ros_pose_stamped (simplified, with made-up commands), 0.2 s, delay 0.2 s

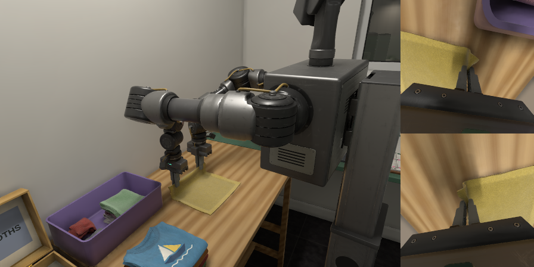R 551 -55 54, 1 2 -100, -100 -7 -1, 7. L 541 120 55, 2 -2 -100, 100 7 1, 4. Base. Camera -161 784 662, 59 -71 -37, -78 -63 -4
right_pose: {position: {x: 0.5515, y: -0.0554, z: 0.0537}, orientation: {x: -0.732, y: 0.681, z: 0.005, w: 0.009}}
right_gripper: {position: 0.0066}
left_pose: {position: {x: 0.5408, y: 0.1201, z: 0.0550}, orientation: {x: 0.680, y: 0.733, z: -0.001, w: 0.012}}
left_gripper: {position: 0.0045}
base: {forward: 0.0000, left: 0.0000, turn_left: 0.000}

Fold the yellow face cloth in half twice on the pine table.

right_pose: {position: {x: 0.5060, y: -0.0587, z: 0.0944}, orientation: {x: -0.730, y: 0.680, z: -0.032, w: 0.059}}
right_gripper: {position: 0.0061}
left_pose: {position: {x: 0.4945, y: 0.1173, z: 0.0954}, orientation: {x: 0.679, y: 0.731, z: 0.039, w: 0.059}}
left_gripper: {position: 0.0051}
